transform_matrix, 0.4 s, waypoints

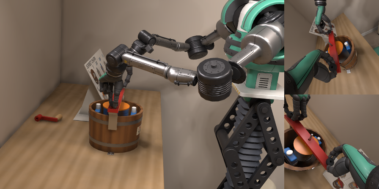R 502 -123 213, 0 0 -100, 95 32 0, 24, tips 15 28 124, 24 67 125, 6 67 125, -9 40 58, -21 40 53. L 504 123 210, 0 0 -100, -25 97 0, 23, tips 16 -28 124, 24 -66 125, 7 -67 124, -9 -41 57, -21 -41 52. Base. Camera 397 1422 645, 1 -96 -29, -100 -3 8
right matrix: -0.321 0.947 -0.003 0.502 0.947 0.321 0.002 -0.123 0.003 -0.002 -1.000 0.213; gripper: 0.024; thumb: 0.015 0.028 0.124; index: 0.024 0.067 0.125; middle: 0.006 0.067 0.125; ring: -0.009 0.040 0.058; little: -0.021 0.040 0.053
left matrix: -0.967 -0.255 0.001 0.504 -0.255 0.967 0.005 0.123 -0.002 0.004 -1.000 0.210; gripper: 0.023; thumb: 0.016 -0.028 0.124; index: 0.024 -0.066 0.125; middle: 0.007 -0.067 0.124; ring: -0.009 -0.041 0.057; little: -0.021 -0.041 0.052
base: 0.000 0.000 0.000

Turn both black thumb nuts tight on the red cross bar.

right matrix: 0.484 0.875 0.005 0.503 0.875 -0.484 0.009 -0.122 0.010 0.000 -1.000 0.215; gripper: 0.009; thumb: 0.017 0.044 0.119; index: 0.023 0.058 0.123; middle: 0.005 0.060 0.123; ring: -0.010 0.043 0.056; little: -0.021 0.041 0.051
left matrix: -0.843 0.538 0.000 0.506 0.538 0.843 -0.010 0.122 -0.005 -0.009 -1.000 0.213; gripper: 0.009; thumb: 0.016 -0.044 0.119; index: 0.023 -0.057 0.123; middle: 0.006 -0.060 0.122; ring: -0.010 -0.042 0.056; little: -0.021 -0.042 0.051
